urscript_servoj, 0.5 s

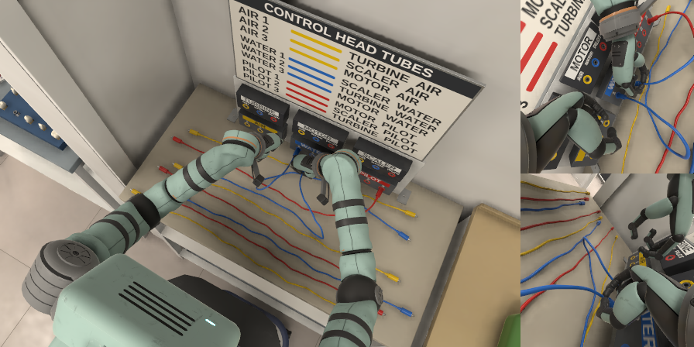R joints 51 12 -31 62 83 -81 -30, 548 -2 54, 12 -2 -99, 12 99 0, 0, tips 14 32 91, 16 44 92, 6 38 52. L joints 37 14 -23 99 47 -107 45, 528 97 118, 6 14 -99, -93 37 0, 8, tips 15 -25 90, 15 -54 92, 5 -37 62. Torso joints 334. Base. Camera 99 -122 1130, 34 19 -92, 47 -88 -1
servoj([0.8959, 0.2082, -0.5325, 1.0844, 1.4418, -1.4216, -0.5254]) # right
rq_move(255) # right
set_thumb([0.014, 0.032, 0.091]) # right
set_index([0.016, 0.044, 0.092]) # right
set_middle([0.006, 0.038, 0.052]) # right
servoj([0.6474, 0.2411, -0.3955, 1.7325, 0.8148, -1.8614, 0.7920]) # left
rq_move(230) # left
set_thumb([0.015, -0.025, 0.090]) # left
set_index([0.015, -0.054, 0.092]) # left
set_middle([0.005, -0.037, 0.062]) # left
set_torso([0.334])
set_base([0.000, 0.000, 0.0000])

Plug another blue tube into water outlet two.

servoj([0.9195, 0.1987, -0.5221, 1.0314, 1.4039, -1.3639, -0.5464]) # right
rq_move(254) # right
set_thumb([0.016, 0.042, 0.085]) # right
set_index([0.018, 0.033, 0.085]) # right
set_index([0.014, -0.055, 0.092]) # left
set_base([0.000, 0.000, 0.0001])
